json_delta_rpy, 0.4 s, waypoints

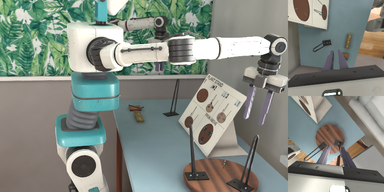R 532 -470 276, -7 10 -99, 54 -83 -13, 45. L 439 320 281, 0 0 -100, -98 -21 0, 18. Base. Camera -122 -1397 666, 26 92 -29, 97 -26 3

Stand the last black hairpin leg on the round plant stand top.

{"right": {"position": {"x": 19.4, "y": 68.2, "z": -10.5}, "rotation": {"roll": 0.5, "pitch": 0.3, "yaw": 9.6}}, "left": {"position": {"x": 0.5, "y": -0.3, "z": -0.3}, "rotation": {"roll": -0.1, "pitch": 0.3, "yaw": -0.1}}, "base": {"forward": -0.6, "left": 0.0, "turn_left": 0.1}}
